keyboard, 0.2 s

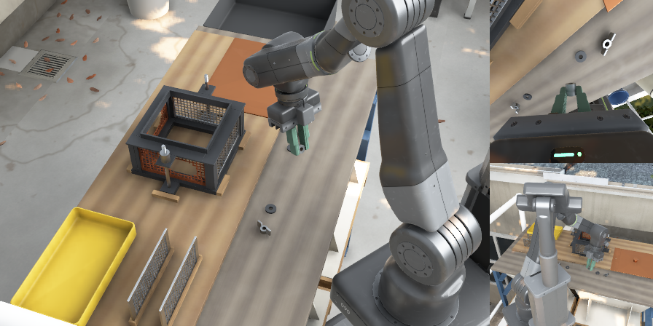R 112 983 966, 16 97 -19, 77 0 63, 18. Camera 1894, -1 73 68, 100 1 0

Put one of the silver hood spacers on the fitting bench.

> d9 s10 k6 e9 l4 x18
